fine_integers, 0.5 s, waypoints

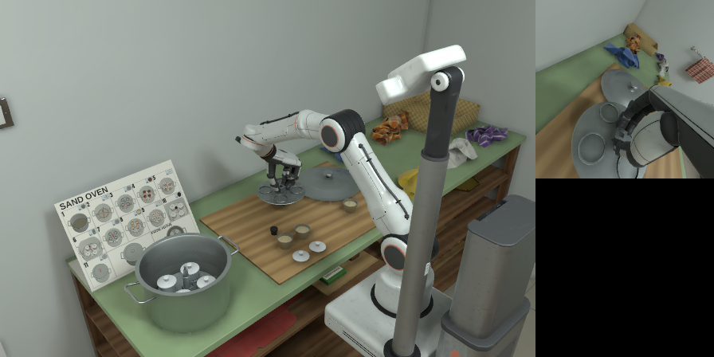R 719 -125 111, 0 0 -100, 1 -100 0, 20, tips 21 46 176, 34 88 178, 8 88 177, -14 59 80, -31 59 73. Base. Camera -504 925 1110, 67 -54 -51, -64 -77 -2
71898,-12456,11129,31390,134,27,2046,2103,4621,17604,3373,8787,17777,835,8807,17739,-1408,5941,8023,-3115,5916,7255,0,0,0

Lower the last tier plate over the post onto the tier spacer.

67945,-1895,16532,31062,4384,-38,590,2248,6247,17162,3266,7898,17522,810,8001,17417,-1508,6141,7923,-3068,5923,7233,-24,2,-2
